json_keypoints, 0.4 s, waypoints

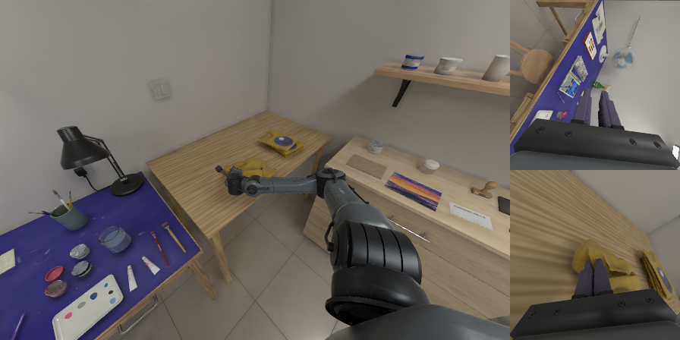R 510 -673 72, 47 -76 -44, -31 -61 73, 7. L 543 321 306, 89 20 -41, 40 9 91, 18. Base. Head -72 42. Camera 186 -79 688, 23 -71 -67, -95 -31 0
{"right": {"points": [453.2, -581.6, 125.1, 514.2, -664.6, 62.1, 506.0, -681.1, 81.6]}, "left": {"points": [436.2, 296.4, 354.9, 550.5, 322.6, 323.3, 535.6, 319.1, 288.9]}, "base": [0.0, 0.0, 0.000], "head": [-1.255, 0.734]}

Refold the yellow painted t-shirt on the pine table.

{"right": {"points": [457.3, -571.9, 110.8, 516.9, -657.7, 50.6, 509.7, -672.2, 69.1]}, "left": {"points": [436.3, 296.5, 355.0, 550.7, 322.6, 323.5, 535.7, 319.2, 289.0]}, "base": [0.0, -0.2, 0.000], "head": [-1.253, 0.734]}
